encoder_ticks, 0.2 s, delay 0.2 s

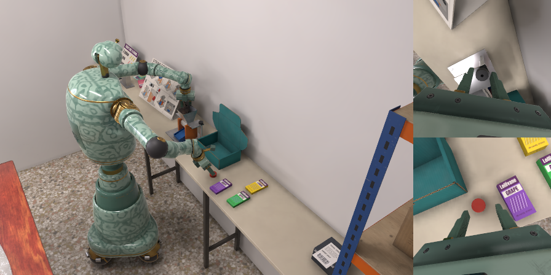R joints 66 95 -94 120 57 -47 71, 383 -477 60, 48 -9 -87, -17 -99 1, 59. L joints 90 7 -90 70 118 -105 146, 525 5 143, 1 -1 -100, 77 -64 2, 37. Torso joints 368. Base. Camera -442 -1697 1344, 44 68 -59, 84 -55 0
2796,3127,977,3415,2696,1511,2852,59,3068,2129,1029,2845,3386,853,3713,37,368,0,0,2048

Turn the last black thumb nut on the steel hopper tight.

2797,3128,977,3416,2698,1511,2851,59,3207,2105,806,2848,3508,1052,4022,37,367,0,0,2048
